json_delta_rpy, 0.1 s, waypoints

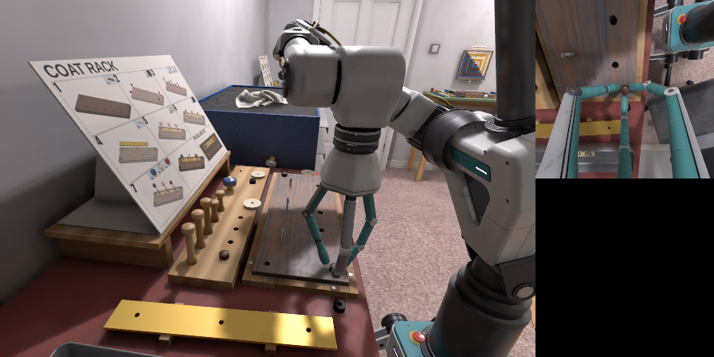R 431 136 38, 0 0 -100, -79 61 0, 22, tips 0 -17 199, 15 9 199, -15 8 200. Base. Camera 551 505 362, 0 -91 -42, -100 -1 3

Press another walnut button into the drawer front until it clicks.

{"arm": {"position": {"x": -0.5, "y": 0.0, "z": 6.4}, "rotation": {"roll": -0.1, "pitch": -0.1, "yaw": 0.0}, "grip": 0.06, "thumb": {"thumb_x": 0.0, "thumb_y": 5.0, "thumb_z": 0.0}, "index": {"index_x": -3.9, "index_y": -2.5, "index_z": 0.0}, "middle": {"middle_x": 5.9, "middle_y": -3.0, "middle_z": -1.0}}, "base": {"forward": 0.4, "left": -0.1, "turn_left": 0.0}}
